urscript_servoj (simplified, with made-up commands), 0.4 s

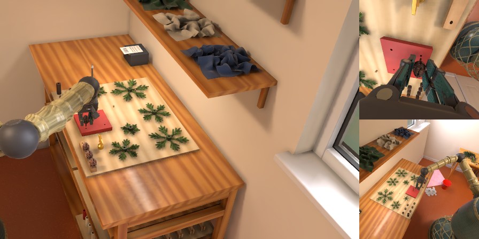R joints 113 30 68 104 -61 -60 -36, 699 44 911, -6 33 -94, -99 -17 0, 28. Torso joints 513. Camera 699 -1456 2084, 21 77 -61, 98 -18 12
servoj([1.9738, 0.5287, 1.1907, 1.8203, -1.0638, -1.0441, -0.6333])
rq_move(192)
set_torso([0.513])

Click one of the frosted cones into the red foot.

servoj([1.9639, 0.5339, 1.1860, 1.8217, -1.0629, -1.0288, -0.6333])
rq_move(255)
